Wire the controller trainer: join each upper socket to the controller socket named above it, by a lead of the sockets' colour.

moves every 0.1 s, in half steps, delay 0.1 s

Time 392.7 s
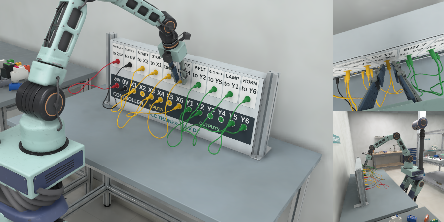C524 R523635639527588539582500443027e440540561

R497484494
R491464487500500498500
R479444471504502496500
R466432462507500495500
R452434448511500493500
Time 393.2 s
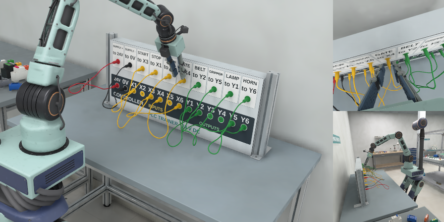C524 R520626635529586541582500443027e434537559

R441448439511500493500
R433462438511500493500
R429468438511500493500
R434472442509500495500
R443476449
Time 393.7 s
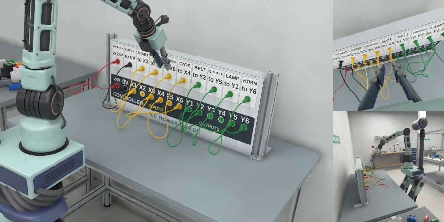C524 R503614619535579550582500443027e421528528

R460484465500500500500
R475490475
R485494486
hold
hold
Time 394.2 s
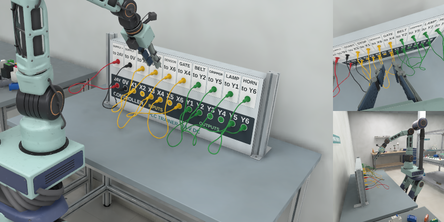C524 R495610611536578551582500443027e416528511

hold
hold
hold
hold
hold
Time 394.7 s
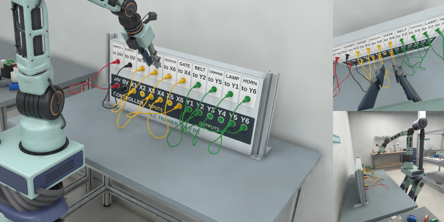C524 R495610612536578551582500443027e416528511

hold
hold
hold
hold
hold
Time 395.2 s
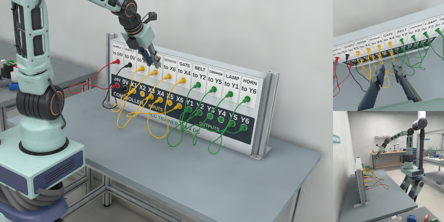C524 R495610612536578551582500443027e416528511

done
